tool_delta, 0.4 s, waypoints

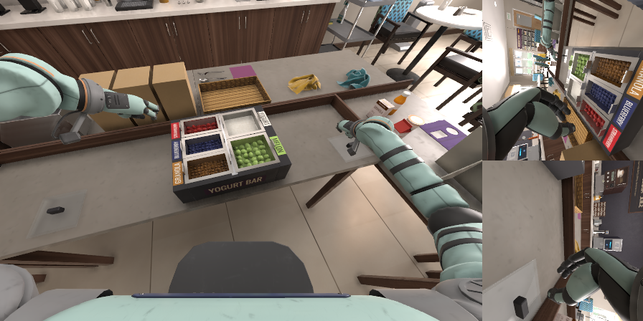R 449 508 483, 54 79 30, -48 0 88, 30, tips 12 18 105, 17 60 105, 4 61 106. L -258 296 346, -12 82 56, -98 0 -21, 14, tips 13 -26 105, 20 -53 105, 5 -53 105. Base. Head 0 50. Camera 606, 0 83 56, 100 0 0

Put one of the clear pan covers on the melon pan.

R472470577516500519501t500500500i500500500m500500500 L500502501500500500501t500500500i500500500m500500500 B500500500 E500500
